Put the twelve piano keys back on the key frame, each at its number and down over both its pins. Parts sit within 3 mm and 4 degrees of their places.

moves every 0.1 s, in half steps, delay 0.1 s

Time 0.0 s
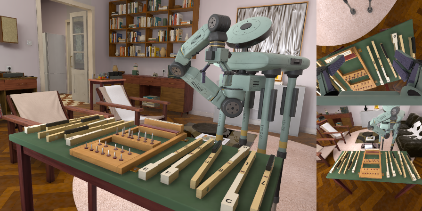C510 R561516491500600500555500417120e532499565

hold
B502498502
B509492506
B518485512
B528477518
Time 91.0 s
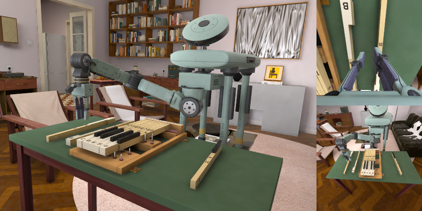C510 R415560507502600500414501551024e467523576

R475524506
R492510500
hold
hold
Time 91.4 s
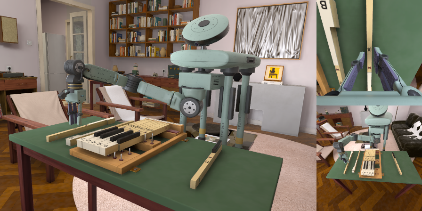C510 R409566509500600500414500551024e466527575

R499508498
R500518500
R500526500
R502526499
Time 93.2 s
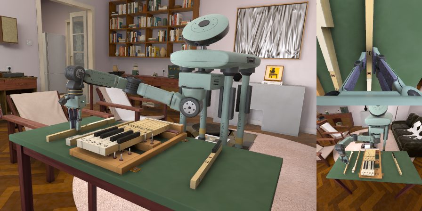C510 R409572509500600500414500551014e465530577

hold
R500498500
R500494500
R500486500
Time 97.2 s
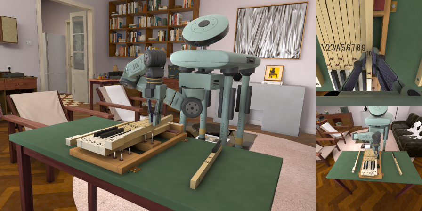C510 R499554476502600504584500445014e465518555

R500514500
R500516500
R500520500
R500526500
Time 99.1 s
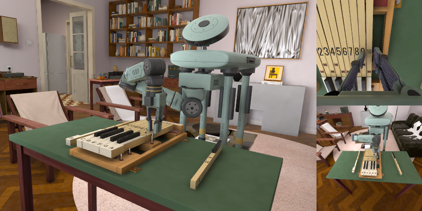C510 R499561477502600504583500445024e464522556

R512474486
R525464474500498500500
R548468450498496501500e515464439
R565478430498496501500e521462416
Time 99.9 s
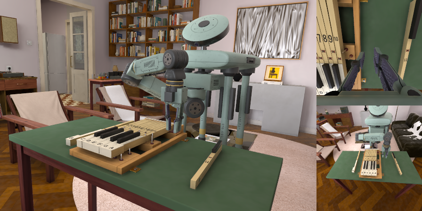C510 R521554452501600503586501449024e473511525

R592520403496494501500e547520377
R589534407496494501500
R575548421496496501500
R558552437
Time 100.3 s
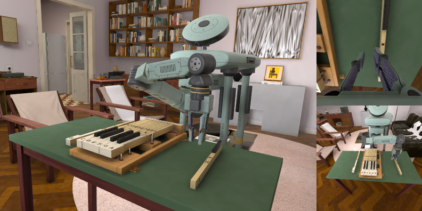C510 R539559434500600501588501452024e484515502

R535542458496498499500
R518526478
hold
R500504500500500500500
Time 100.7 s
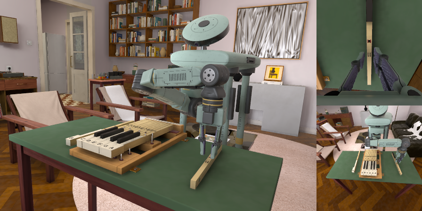C510 R544565428500600500588500453024e487517496

hold
R500500500
R500502500
R500508500
R500518500
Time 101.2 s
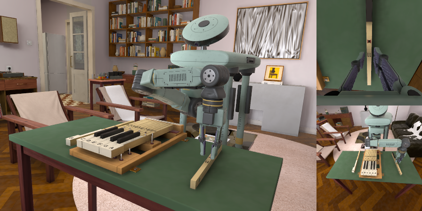C510 R544566428500600500588500453024e487518496

R500524500
R501526502
R501522502
R500514500
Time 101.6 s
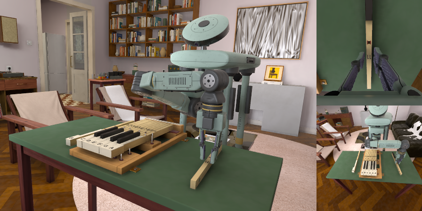C510 R544571428500600500588500453024e486520496

R499506498
hold
hold
hold
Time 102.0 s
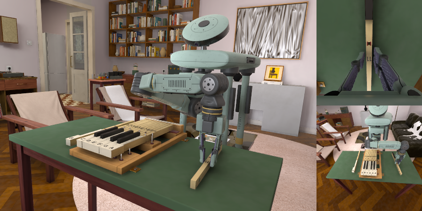C510 R544572428500600500588500453024e486520496

R500500500500500500476
hold
hold
hold
hold
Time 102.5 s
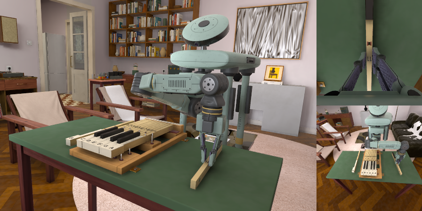C510 R544572428500600500588500453015e486520496

hold
hold
hold
R500496500
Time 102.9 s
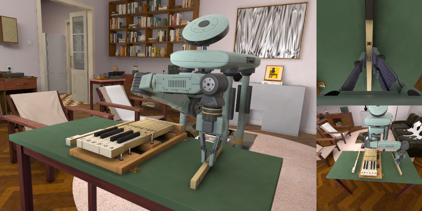C510 R544572428500600500588500453014e486520496

R500492500
R500478500
R500458500
R499434502
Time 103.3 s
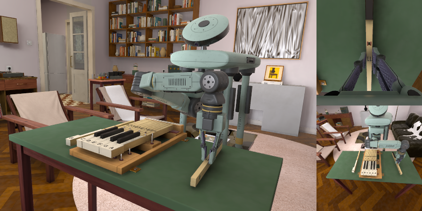C510 R544568428500600500588500453014e486519496

R496418507
R488418514500506500500
R478432525500514500500
R469454534500532500500
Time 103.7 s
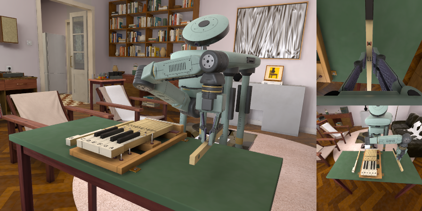C510 R542552431500600500586500449014e487512500

R463474543500554500500e471492542
R457488546501578502500e467494550
R456498547501594502500e466504548
R457498546501600502500e471498550
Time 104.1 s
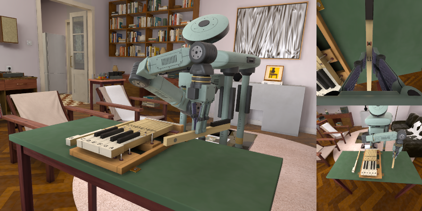C510 R535548439499600499558500419014e483510507

R457500546500604500500e472498552
R459498546501604502500e476496553
R459500546501604502500e481490556
R457500546502606501500e479498554
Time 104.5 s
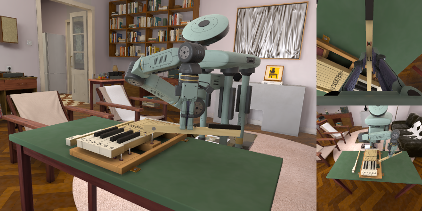C510 R526548448498600500488499401014e477510518

R457498546502606501500e481496556
R457500546502606501500e480506552
R457498546502606501500e487494560
R458500548502606501500e484502559
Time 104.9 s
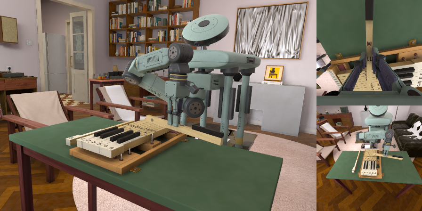C510 R517548458498600502423500436014e473509530

R458500548502606501500e489498562
R457500546502604499500e491500561
R459500546502602499500e493500561
R464504540502592501500e498496557
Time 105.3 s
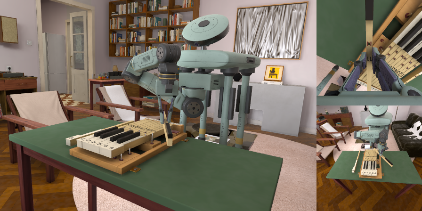C510 R508548469501600503401500514014e470509546

R471510534502576501500e495506545
R480512523502552499500e489520526
R487512512502530499500e489518514
R493508506502514499500
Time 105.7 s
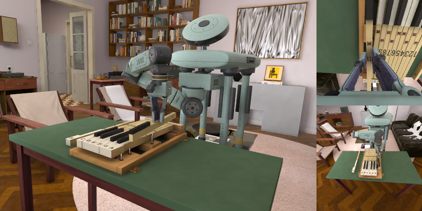C510 R503551474502600504414500551014e469511552

hold
hold
hold
R499504498
R500510500
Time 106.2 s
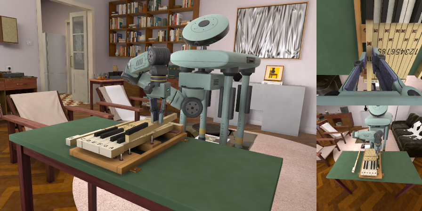C510 R503551474502600504416500554014e468511553

R498516501
R497518503
R497516503
R498514501
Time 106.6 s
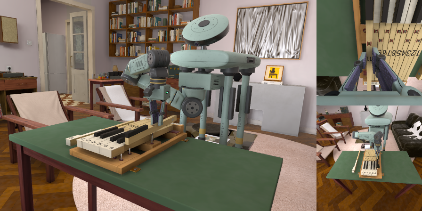C510 R502555474502600504416499554014e468513554

R499512498
R499516498498502501500
R500522500
R500526500
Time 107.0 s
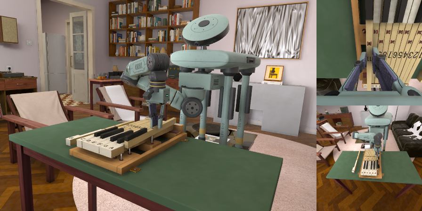C510 R502558474502600504417500555014e467514554

R500520500
R500512500
hold
hold
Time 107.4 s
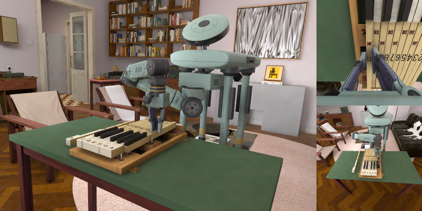C510 R502561474502600504417500555014e466516554

hold
R500500500500500500510
hold
hold
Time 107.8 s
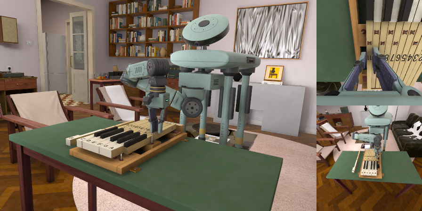C510 R502561474502600503417500555019e466516554

hold
hold
hold
R498496501
R496490501
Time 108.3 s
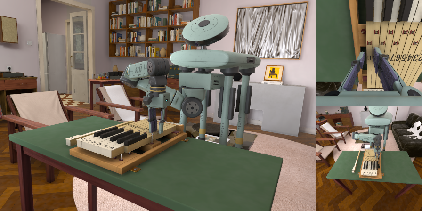C510 R502561474502600503417500555024e466516554

R488474510
R477464521
R456466540
R438478556
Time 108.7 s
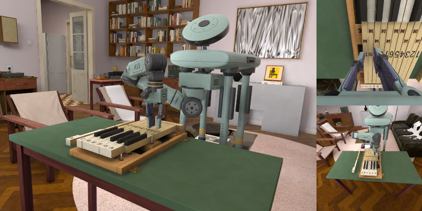C510 R497555479502600503417500555024e467515560

R421490572498500501500
R415496578
R412500581e522512594
R412500581499498502500e532502593
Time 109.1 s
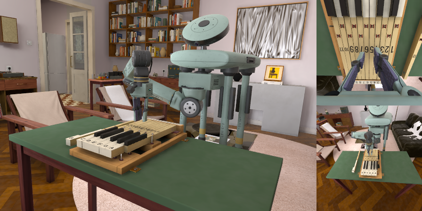C510 R483554492502600502417501555024e468519573

R410502581e542490592
R413504578e536502577
R413518578499500502500e531516568
R416534575e534510563
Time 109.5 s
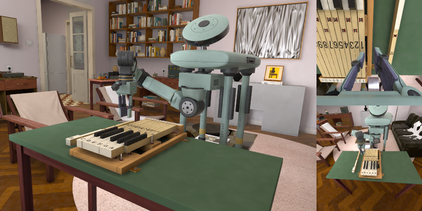C510 R462555510501600501416501554024e476521595

R430546565e529512554
R446548550501500502500e515524537
R465540529e507524523
R482526516
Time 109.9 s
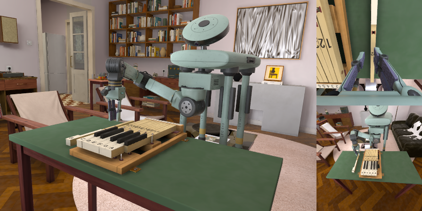C510 R451564521501600500416500554024e480524602

hold
hold
hold
R500510500
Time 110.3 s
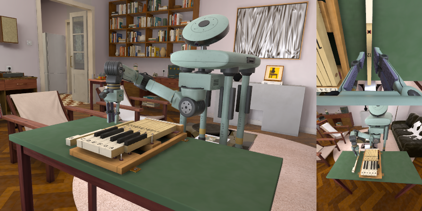C510 R450566522500600500416500554024e480525604

R502518499
R502524499
R502526499
R500522500
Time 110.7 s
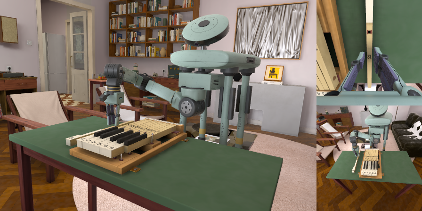C510 R450570522500600500416500554024e480527605

R500514500
R500506500
hold
hold
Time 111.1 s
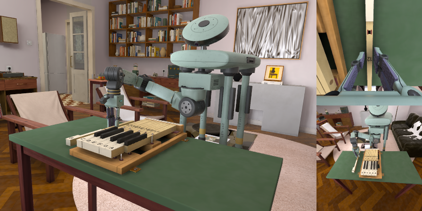C510 R450572522500600500416500554024e480528605

R500500500498500501476
hold
hold
hold
hold
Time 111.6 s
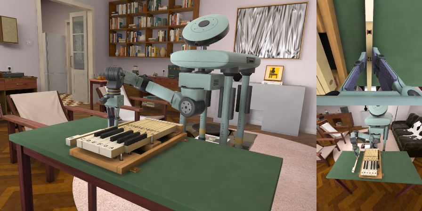C510 R450572522500600500416500554015e480529605

hold
hold
hold
hold
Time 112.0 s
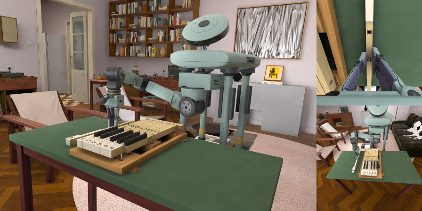C510 R450572522500600500416500554014e480529605

R500496500
R500488500
R499466498
R501446498
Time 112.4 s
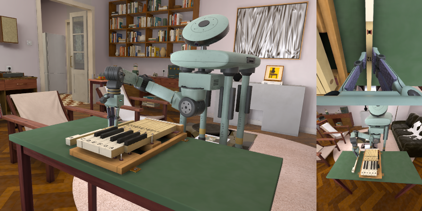C510 R450571522500600500416500554014e480528605

R508426491
R520416484
R541422463
R561438444502500499500
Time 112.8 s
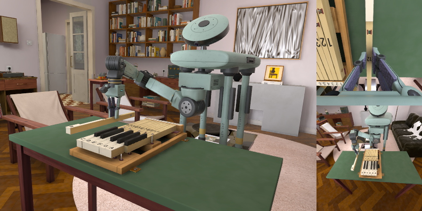C510 R453555519500600500416500554014e481518601

R580462426
R592482416501500498500e470482436
R595494413501500498500e463494425
R598500410e469486417
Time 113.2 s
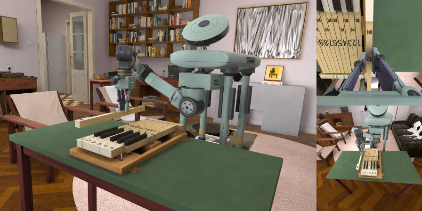C510 R467548506500600501416499555014e478513592

R595500413501500498500e483470415
R597500412e475488401
R595500413501500496500e477492396
R590504417e480500393
